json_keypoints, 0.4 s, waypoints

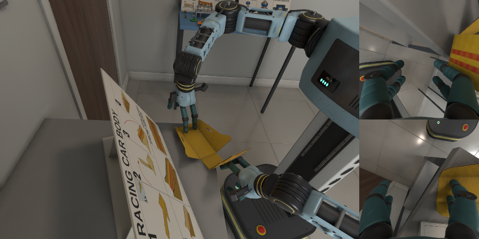R 496 -227 815, 0 -2 -100, -16 99 -2, 112, tips 18 -66 131, 19 67 130, -19 67 130, -19 -66 131. L 414 35 772, 10 -67 -74, 12 -73 67, 57, tips 19 36 131, 19 -37 131, -19 -37 131, -19 37 131. Base. Camera 728 293 1361, -28 -65 -71, -94 32 8
{"right": {"points": [495.7, -225.1, 934.7, 506.5, -292.2, 815.9, 485.6, -162.2, 813.6], "thumb": [18.3, -65.7, 131.4], "index": [18.6, 67.0, 130.5], "middle": [-18.6, 67.4, 130.4], "ring": [-18.6, -65.7, 131.4]}, "left": {"points": [401.8, 115.2, 860.6, 418.7, 7.0, 798.1, 409.4, 63.2, 746.0], "thumb": [18.9, 36.4, 131.4], "index": [18.6, -36.9, 130.8], "middle": [-18.6, -36.9, 130.8], "ring": [-18.6, 37.0, 130.8]}, "base": [0.0, 0.0, 0.000]}

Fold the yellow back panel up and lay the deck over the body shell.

{"right": {"points": [495.4, -222.9, 931.9, 506.2, -291.7, 814.0, 485.3, -161.7, 809.8], "thumb": [18.3, -65.7, 131.5], "index": [18.6, 65.5, 131.7], "middle": [-18.6, 64.2, 131.5], "ring": [-18.6, -65.5, 131.5]}, "left": {"points": [414.2, 95.8, 897.2, 430.8, -10.0, 830.3, 421.1, 49.5, 779.9], "thumb": [18.8, 38.0, 131.4], "index": [18.6, -37.2, 130.8], "middle": [-18.6, -37.2, 130.8], "ring": [-18.6, 37.4, 130.9]}, "base": [0.0, 0.1, 0.000]}
